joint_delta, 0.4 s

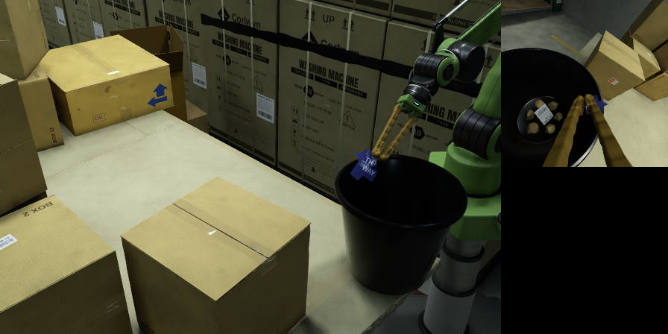R joints -38 -27 110 7 40 -56, 433 329 1248, 54 54 -64, 82 -17 55, 0. Torso joints 298. Camera 712 1433 1912, 3 -84 -54, -100 -3 -2

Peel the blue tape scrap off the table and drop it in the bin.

R445548485390661610500
